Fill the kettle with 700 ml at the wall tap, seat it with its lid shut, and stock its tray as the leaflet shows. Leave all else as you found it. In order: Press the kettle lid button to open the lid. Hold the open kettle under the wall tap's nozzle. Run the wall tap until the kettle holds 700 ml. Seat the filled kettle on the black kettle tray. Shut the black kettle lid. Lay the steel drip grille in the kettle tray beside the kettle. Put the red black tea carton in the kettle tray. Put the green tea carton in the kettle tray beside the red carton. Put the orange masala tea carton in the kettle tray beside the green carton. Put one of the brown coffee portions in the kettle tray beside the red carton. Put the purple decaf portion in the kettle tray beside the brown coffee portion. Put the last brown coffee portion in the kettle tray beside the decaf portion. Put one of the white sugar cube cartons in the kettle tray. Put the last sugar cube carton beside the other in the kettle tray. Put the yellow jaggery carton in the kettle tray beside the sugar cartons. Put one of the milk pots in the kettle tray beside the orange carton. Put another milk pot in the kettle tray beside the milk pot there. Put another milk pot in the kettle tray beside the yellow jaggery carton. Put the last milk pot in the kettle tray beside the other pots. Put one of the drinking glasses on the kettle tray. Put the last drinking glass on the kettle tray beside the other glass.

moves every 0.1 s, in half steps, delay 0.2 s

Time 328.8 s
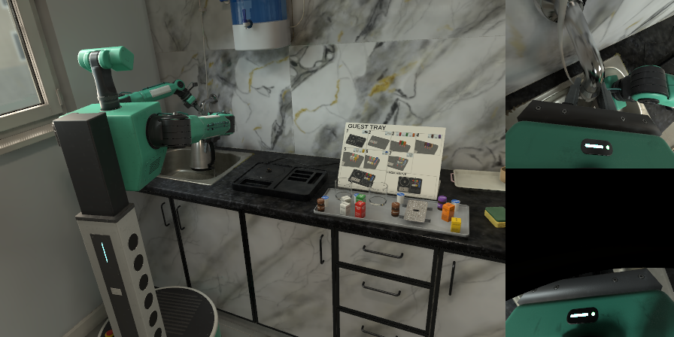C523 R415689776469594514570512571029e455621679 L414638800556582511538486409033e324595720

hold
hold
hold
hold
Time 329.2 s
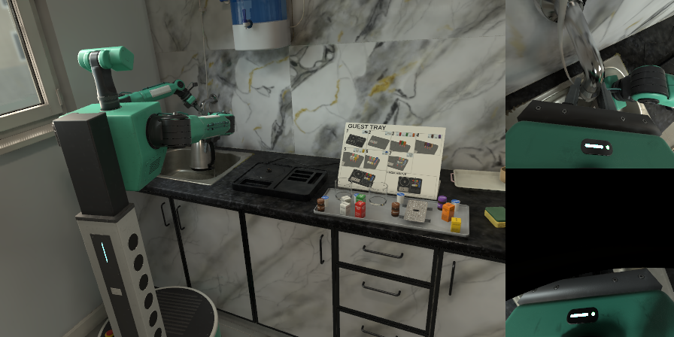C523 R415689776469594514570512571029e455621679 L414638800556582511538486409033e324595720

hold
hold
hold
hold
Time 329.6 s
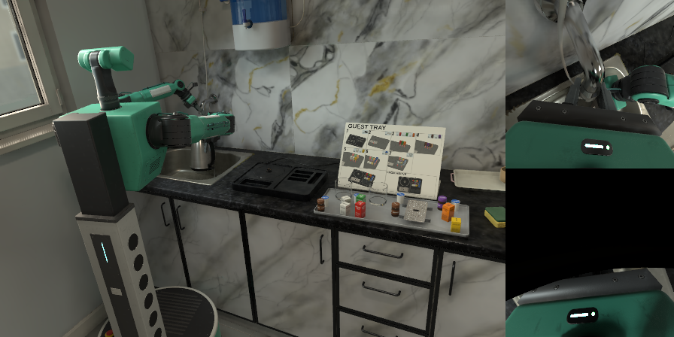C523 R415689776469594514570512571029e455621679 L414638800556582511538486409033e324595720

hold
hold
hold
hold
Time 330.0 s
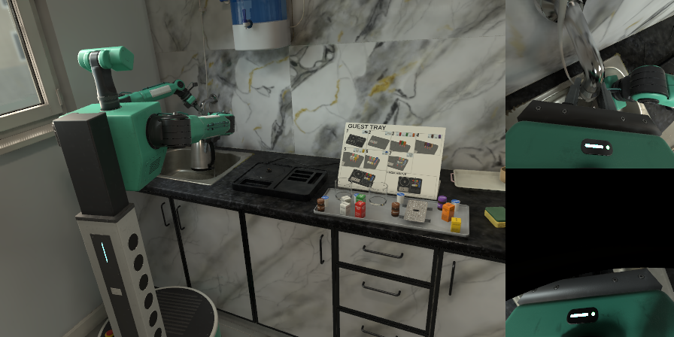C523 R415689776469594514570512571029e455621679 L414638800556582511538486409033e324595720

hold
hold
hold
hold
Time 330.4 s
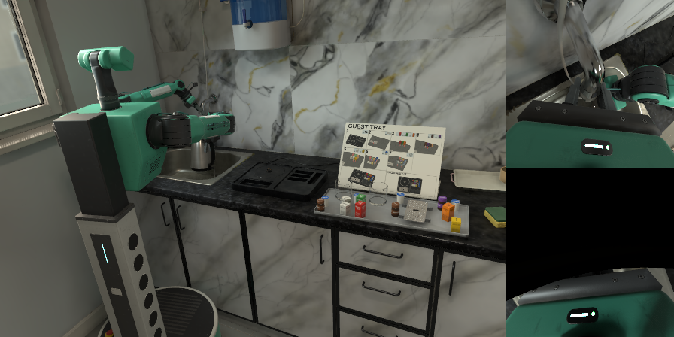C523 R415689776469594514570512571029e455621679 L414638800556582511538486409033e324595720

hold
hold
hold
hold
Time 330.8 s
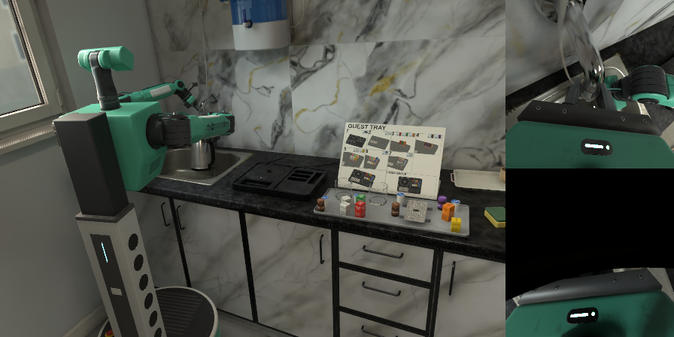C523 R416689776469594514570512571029e455621679 L414638800556582510538486409033e324595720

hold
hold
hold
hold
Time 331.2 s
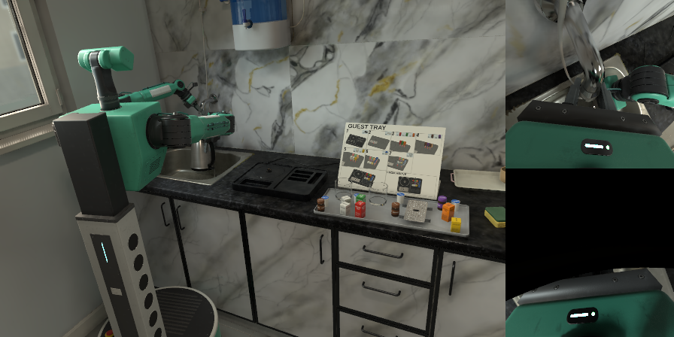C523 R415689776469594514570512571029e455621679 L414638800556582510538486409033e324595720

hold
hold
hold
hold
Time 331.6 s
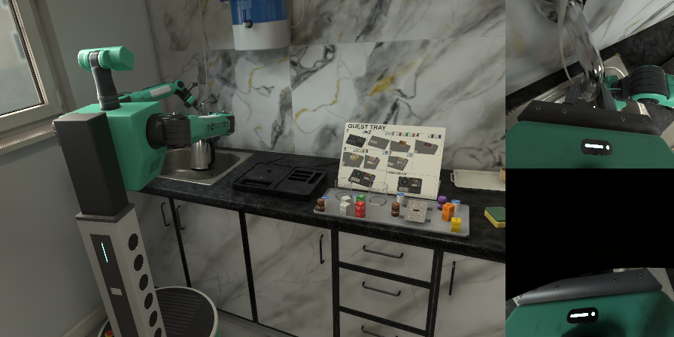C523 R416689776469594514570512571029e455621679 L414638800556582510538486409033e324595720

hold
hold
hold
hold
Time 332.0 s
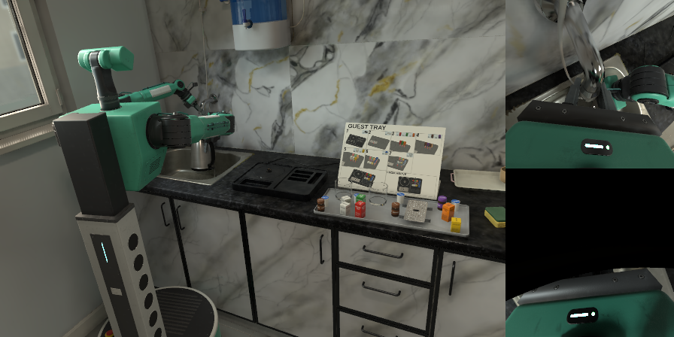C523 R415689776469594514570512571029e455621679 L414638800556582510538486409033e324595720

hold
hold
hold
hold
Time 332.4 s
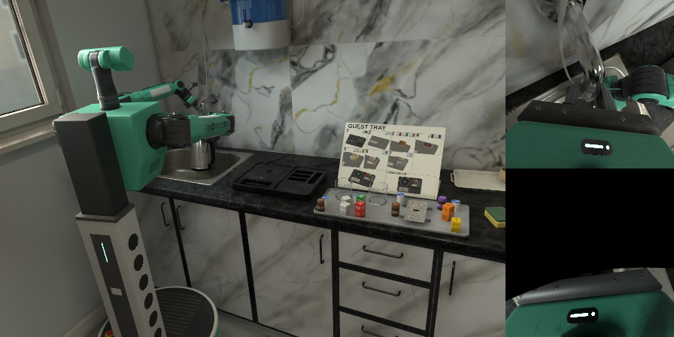C523 R416689776469594514570512571029e455621679 L414638800556582510538486409033e324595720

hold
hold
hold
hold
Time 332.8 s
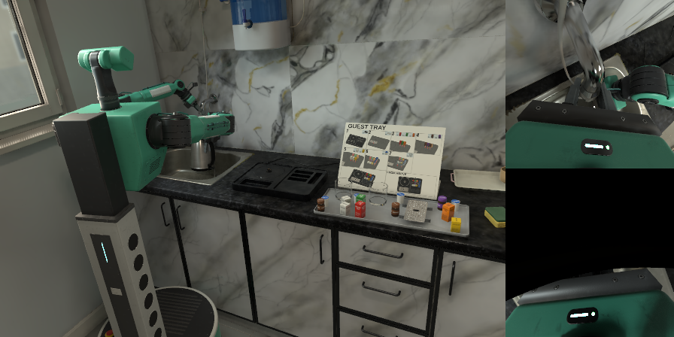C523 R416689776469594514570512571029e455621679 L414638800556582510538485409033e324595720

hold
hold
hold
hold
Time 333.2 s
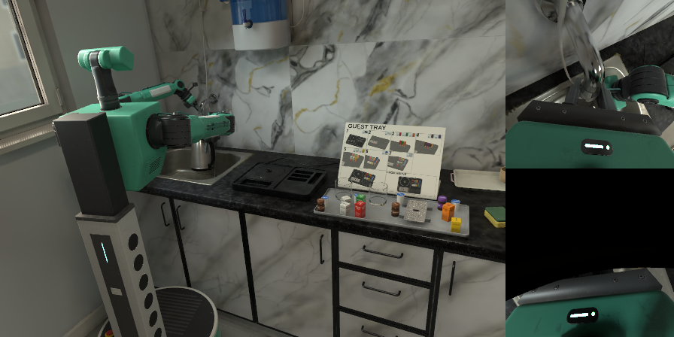C523 R416689776469594514570512571029e455621679 L414638800556582510538485409033e324595720

hold
hold
hold
hold
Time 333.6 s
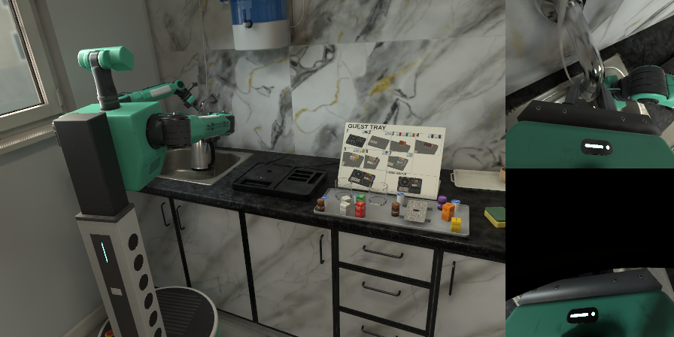C523 R416689776469594514570512571029e455621679 L414638800556582510538485409033e324595720

hold
hold
hold
hold
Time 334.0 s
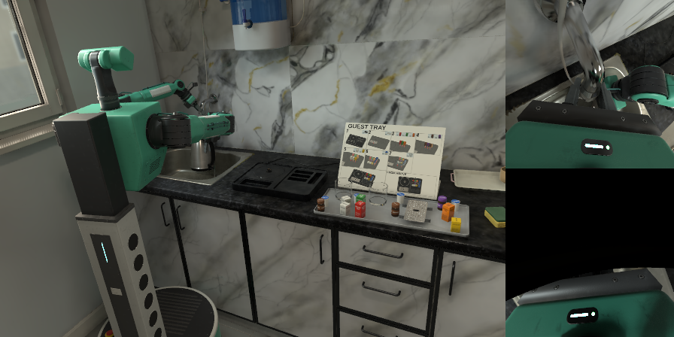C523 R415689776469594514570512571029e455621679 L414638800556582510538485409033e324595720

hold
hold
hold
hold
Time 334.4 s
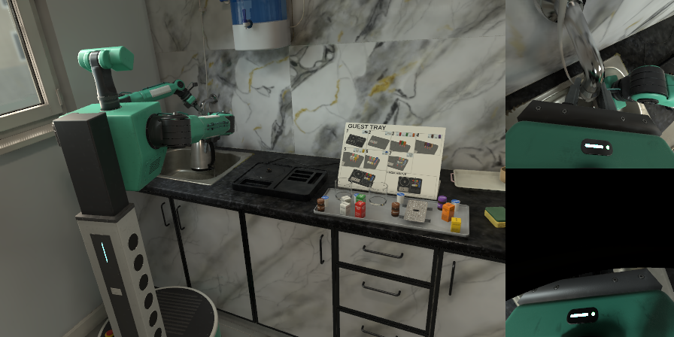C523 R416689776469594514570512571029e455621679 L414638800556582510538485409033e324595720

hold
hold
hold
hold
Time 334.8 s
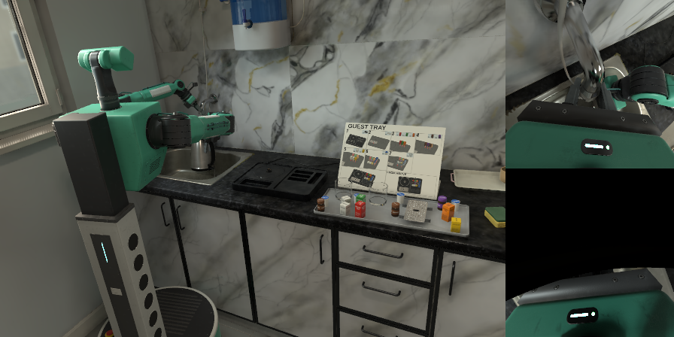C523 R416689776469594514570512571029e455621679 L414638800556582510538485409033e324595720

hold
hold
hold
hold
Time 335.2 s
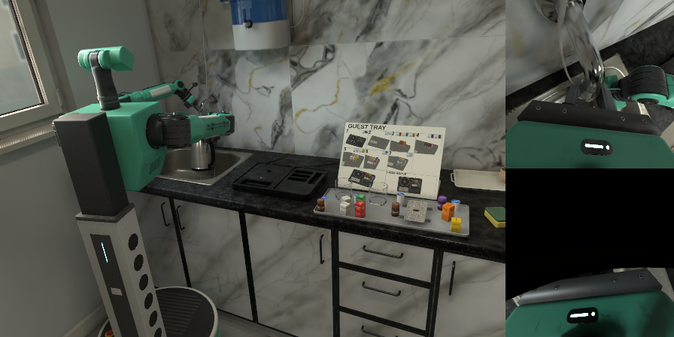C523 R416690776469594514570512571029e455621679 L414638800556582510538485409033e324595720

hold
hold
hold
hold
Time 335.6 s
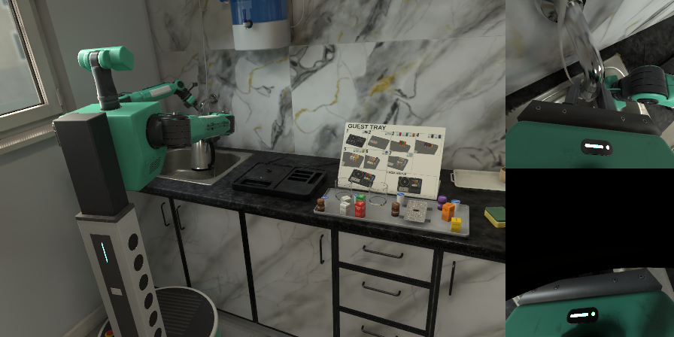C523 R416690776469594514570512571029e455621679 L414638800556582510538485409033e324595720

hold
hold
hold
hold
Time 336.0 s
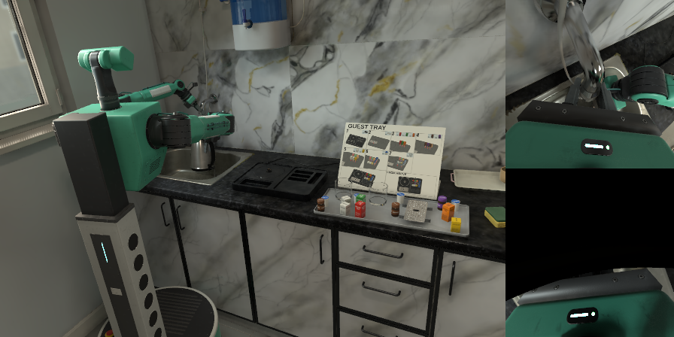C523 R416690776469594514570512571029e455621679 L414638800556582510538485409033e324595720

hold
hold
hold
hold
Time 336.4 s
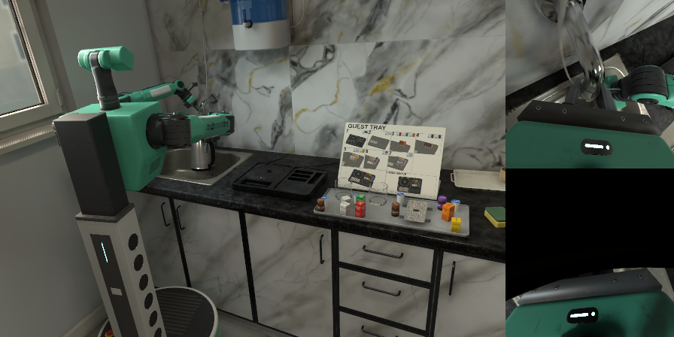C523 R416690776469594514570512571029e455621679 L414638800556582510538485409033e324595720

hold
hold
hold
hold
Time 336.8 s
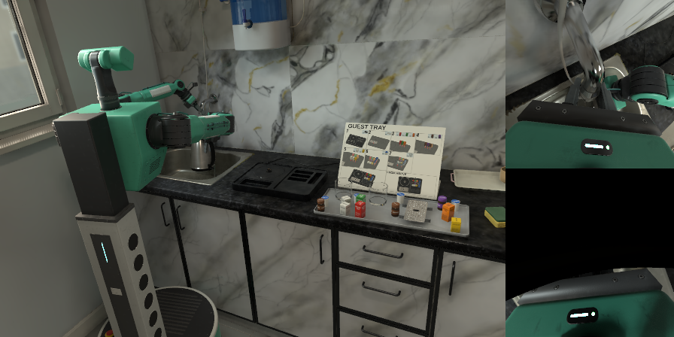C523 R416690776469594514570512571029e455621679 L414638800556582510538485409033e324595720

hold
hold
hold
hold
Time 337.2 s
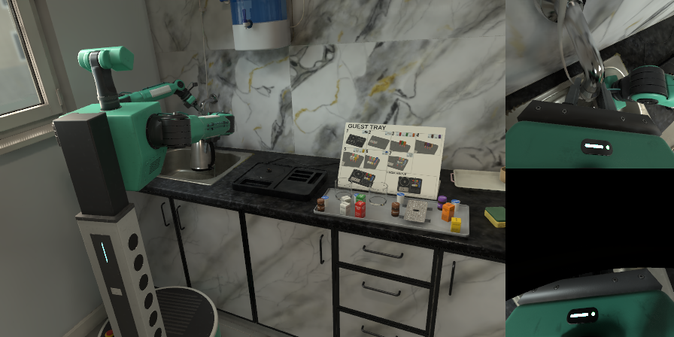C523 R416690776469594514570512571029e455621679 L414638800556582510538485409033e324595720

hold
hold
hold
hold
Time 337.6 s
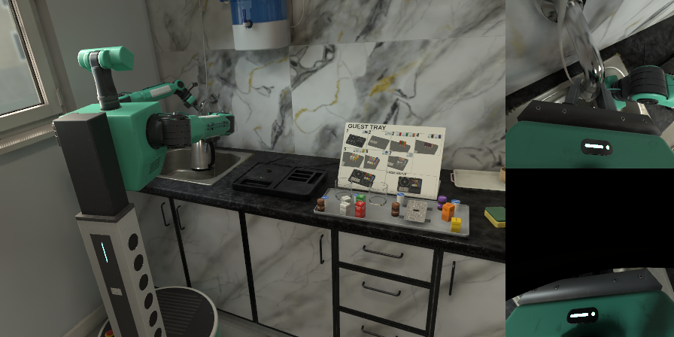C523 R416690776469594514570512571029e455621679 L414638800556582510538485409033e324595720

hold
hold
hold
hold
